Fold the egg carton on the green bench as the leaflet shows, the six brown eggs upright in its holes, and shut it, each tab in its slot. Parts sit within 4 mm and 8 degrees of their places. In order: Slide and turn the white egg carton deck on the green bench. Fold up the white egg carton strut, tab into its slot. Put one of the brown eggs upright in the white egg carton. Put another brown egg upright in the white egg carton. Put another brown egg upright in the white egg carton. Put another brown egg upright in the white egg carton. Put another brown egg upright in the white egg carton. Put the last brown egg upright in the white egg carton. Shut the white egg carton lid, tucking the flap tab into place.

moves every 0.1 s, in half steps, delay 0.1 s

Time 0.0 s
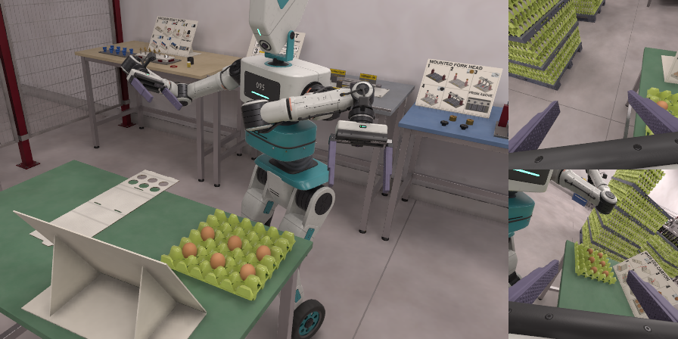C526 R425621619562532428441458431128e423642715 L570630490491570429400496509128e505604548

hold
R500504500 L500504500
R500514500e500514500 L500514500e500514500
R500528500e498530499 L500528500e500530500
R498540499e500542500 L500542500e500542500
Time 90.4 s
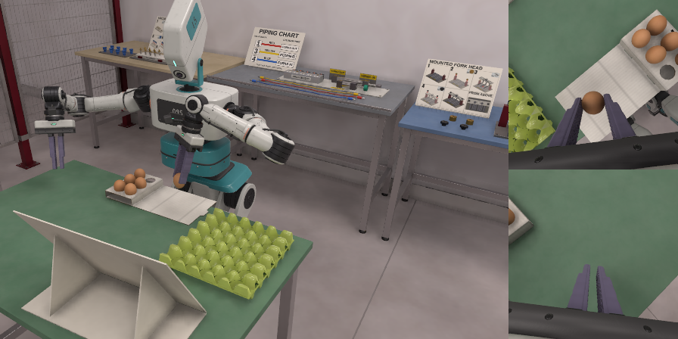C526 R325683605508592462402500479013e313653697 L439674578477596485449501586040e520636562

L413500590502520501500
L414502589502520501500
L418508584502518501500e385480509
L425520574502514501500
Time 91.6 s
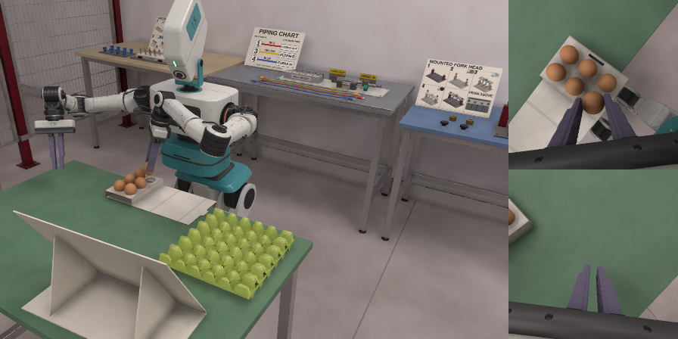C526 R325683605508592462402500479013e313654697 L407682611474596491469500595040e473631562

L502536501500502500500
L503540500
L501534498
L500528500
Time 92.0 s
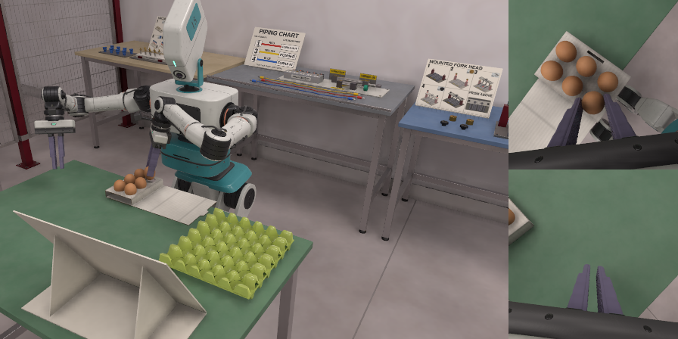C526 R325683605508592462402500479013e313654697 L407688611473596491469500595040e474635561

L500520500500500500509
L500510500
hold
hold
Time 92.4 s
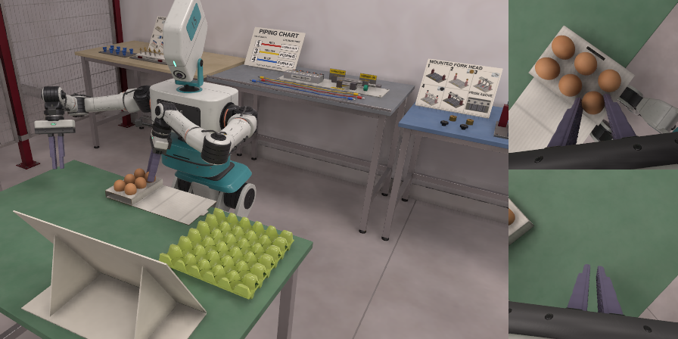C526 R325683605508592462402500479013e313654697 L407692611473596491469500595048e474637561

hold
hold
L500484500
L500466500
L500448500
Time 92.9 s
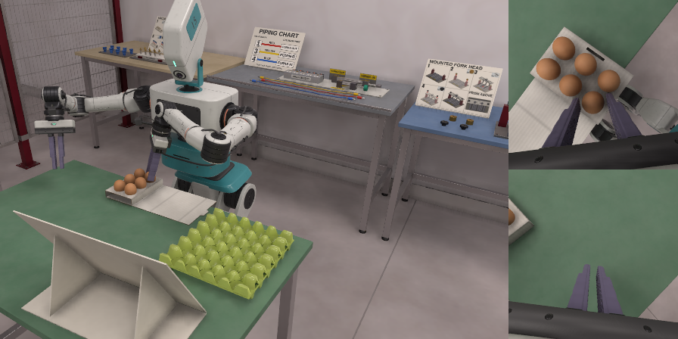C526 R325683605508592462402500479013e313654697 L407690611473596491469500595049e474637561

L500438500
L500444500
L500456500
L500476500
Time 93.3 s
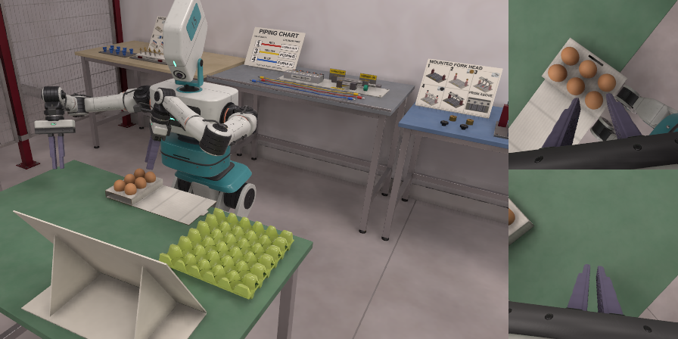C526 R325683605508592462402500479013e313654697 L407678611473596491469500595049e474630562

L500492500
hold
hold
B499500501
B493500507
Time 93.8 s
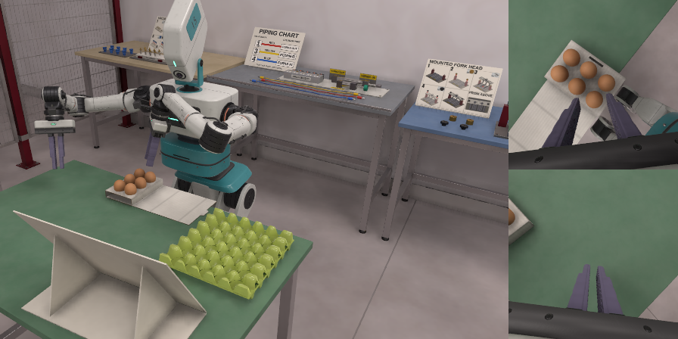C526 R325683605508592462402500479013e313654697 L407676611473596491469500595049e473628562

B480500518
B465499531
R503496502 B453498543
R503498500 L502500501 B446497550
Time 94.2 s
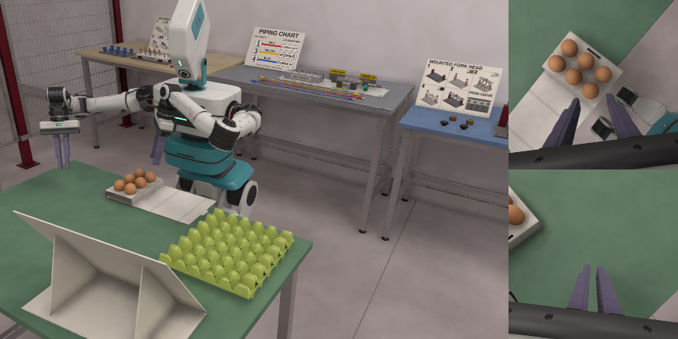C526 R333683605510592463403500474013e315654697 L414676616474596490465500594049e483628571

L501500498500498500500 B442497554
B441497554
L500500500500500500500 B445498551
L499500502 B452498544
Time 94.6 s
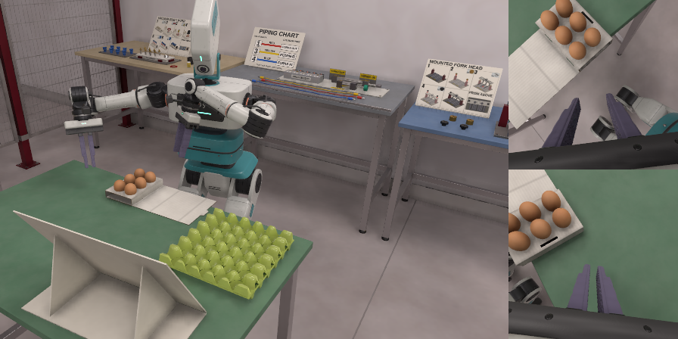C526 R356683611516592465409500459013e323654698 L434676634476596486449500586049e509628601

B463498535
B476499523
R498502499 B490500510
R496502499 B492500495
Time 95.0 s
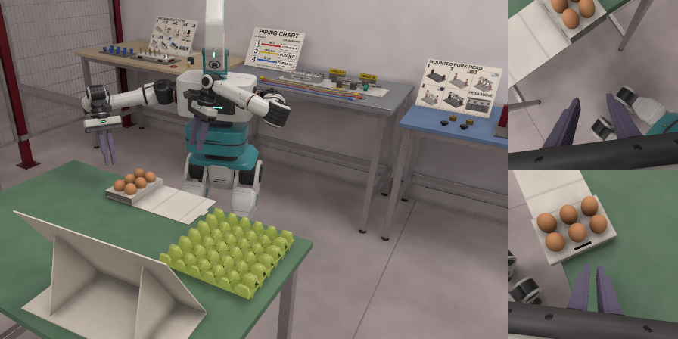C526 R370682617519592466414500449013e329654700 L446676649478596483440500580049e524628623

B482500480
R499498504 B466501466
R501496506 L498498506 B453502455
B444503447
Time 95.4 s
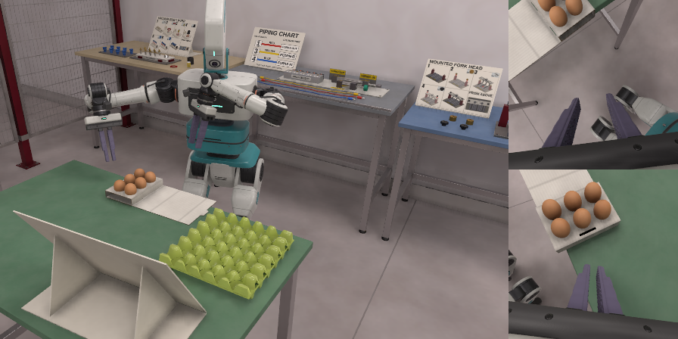C526 R366683629518592466411500454013e329654716 L443676657477596485445500583049e520628628

B441503444
B444503446
R500500500 B451502452
L500500497 B461502462
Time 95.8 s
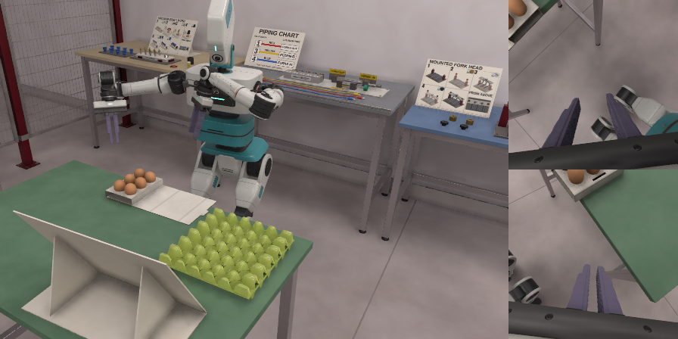C526 R358682672512592463405500469013e336654762 L439676686475596489459500591049e510628644

L500500497 B474501475
B489500489
R501502496 L501502496
hold
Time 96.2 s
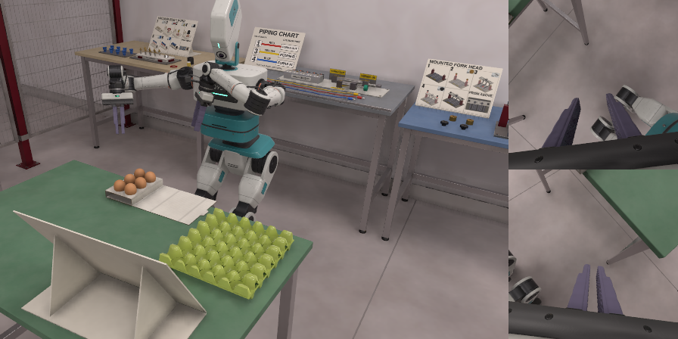C526 R357682693509592462403500477013e342654786 L439676701474596490467500594049e506628653

R501500498
hold
hold
R520510475494510481500 L497498490517512510497
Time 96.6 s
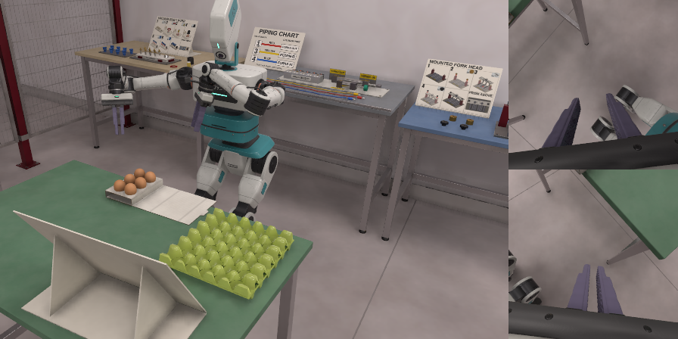C526 R357683692509592462403500477013e342654784 L438676700474596491467500594049e506628653

R539520449486522461500 L496496482538524520496
R544524438485526455500 L498496472551530525500
R542522441485524455500 L498492469558534529500
R544520443484524454500 L497488466559534535494
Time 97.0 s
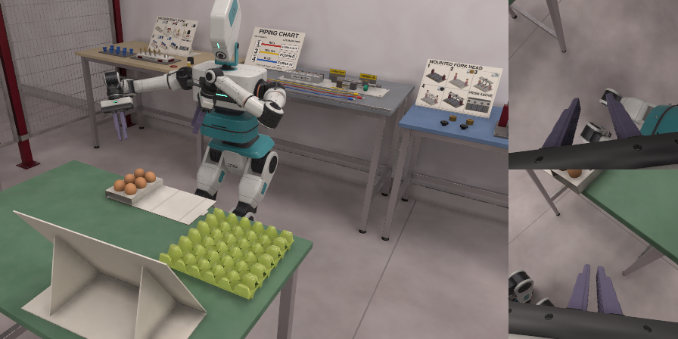C526 R364686683524585454403521489013e343658784 L438675697463591518483474595048e523642649

R542520441484524454500 L497486463558530539494
R540518440485524455500 L498484459557522544500
R540518440485526455500 L498484454555514547500
R540518440484526454500 L500484456549504545500
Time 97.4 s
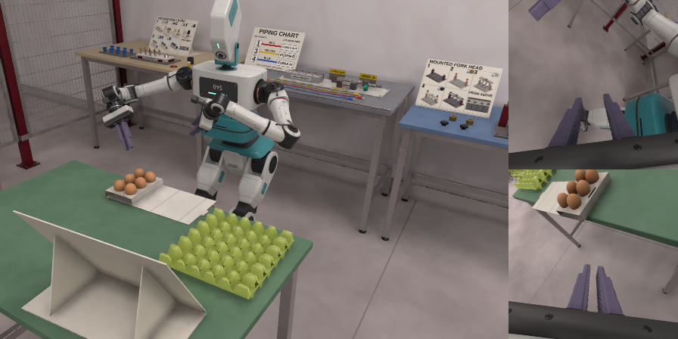C526 R373691670541568439415553502013e345666783 L437672688449559563516435574039e539664654

R539518439483526456500 L499484457546496543494
R539518439484526454500 L497482449546488545500
R538518441484526454500 L499482440548480549497
R535518441484526454500 L500484438545474544500
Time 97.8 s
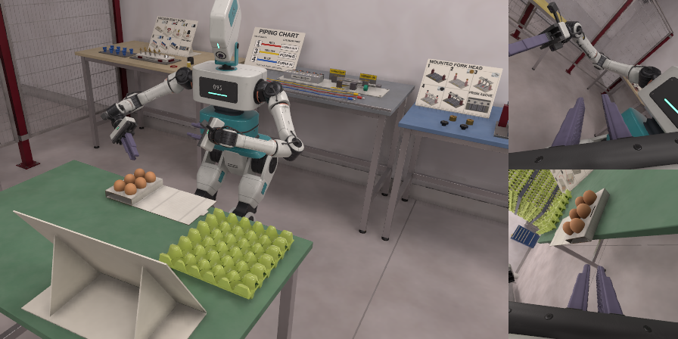C526 R382695657548544424440580508013e350677782 L437668677435512575541422548033e544681662

R533516440485526455500 L502488440538468537497
R532516442484524457500 L501488434537458534500
R532518445484524457500 L502492428538452532496
R530518448484524457500 L504496426536446526500
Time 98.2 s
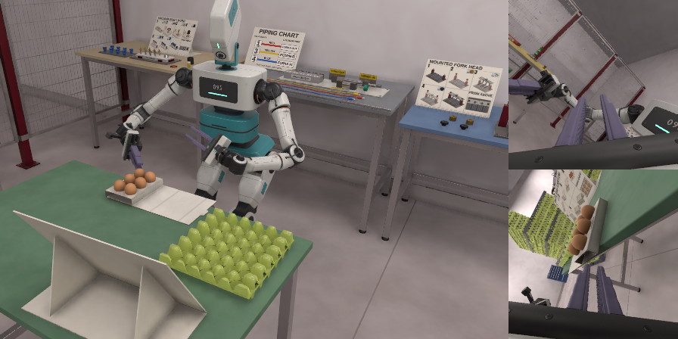C526 R389698644543518412473596507013e360692778 L438665663422469554554424536027e547695676

R525516451486522461500 L506498426532444518500
R515510472494514478500 L508502427529442511500
R504502491497506493500 L508506427528440505497
R500500500 L511508427528440498500
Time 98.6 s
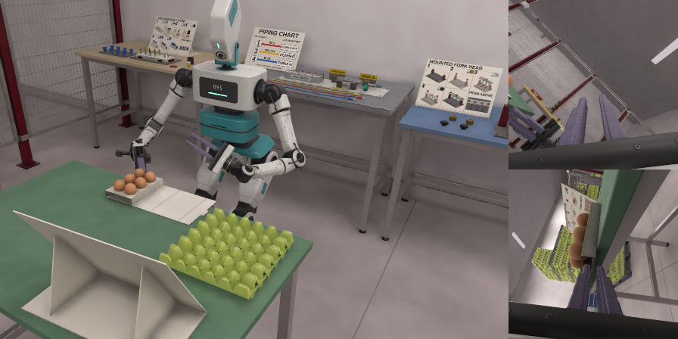C526 R395702634532500405500600500013e376705773 L439665647414449508550423540023e551706693

L515512424529438491500
L517516428528440485500
L516518433526444481500
L518522434526448474500
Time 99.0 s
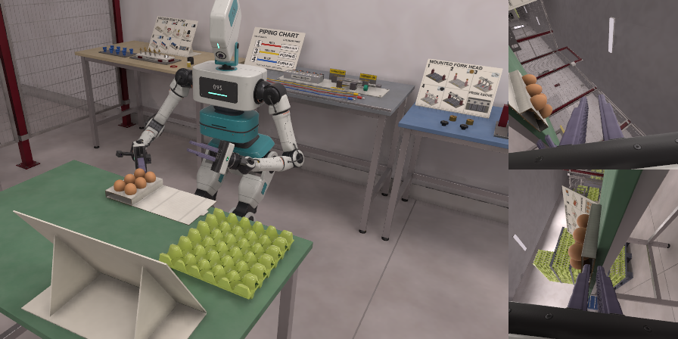C526 R395702634531499405500600499013e376705773 L442667631419457459526412541020e551712708

L522526432529448469500
L525528434529450467500
L526532440531456463500
L528538444532462462500
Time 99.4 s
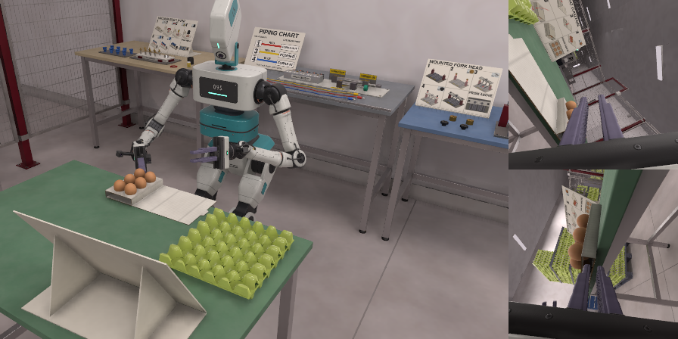C526 R395702634531500405500600500013e376705773 L447672616436485425492404525020e552709700

L531542446532466459500e451478431
L535548444536468457500
L540552445540468455500
L538552454538472458500
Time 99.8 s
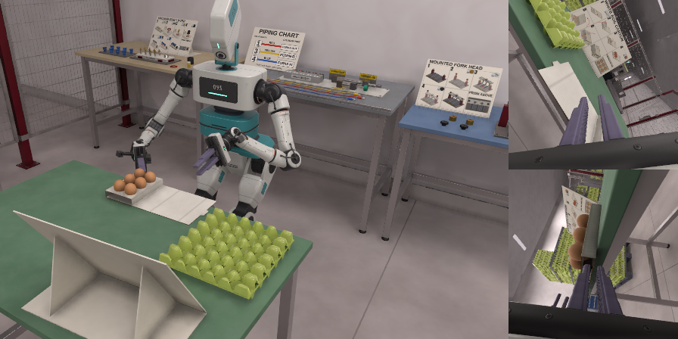C526 R395702634531500405500600500013e376705773 L454681604459522411460408495020e543703684

L532546466532480466500
L521526481521488481500
L507508493
hold
